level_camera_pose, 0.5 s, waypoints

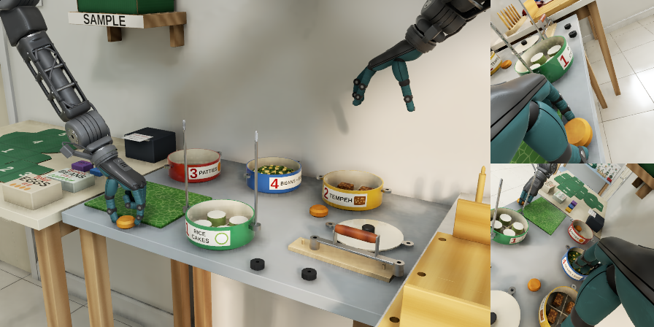R 296 252 1127, 0 100 0, -85 0 52, 96, tips 15 -12 123, 21 106 124, 4 106 125, -13 107 122. L -270 515 1107, -2 99 -14, -96 2 28, 25, tips 15 -19 125, 15 -75 125, 7 -44 73, -10 -40 65. Base. Camera 1294, 0 33 95, 100 0 0
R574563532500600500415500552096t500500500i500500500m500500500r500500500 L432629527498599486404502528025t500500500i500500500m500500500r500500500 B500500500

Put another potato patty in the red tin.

L436617539498599486404502528009t500495499i500505499m500500496r500500496
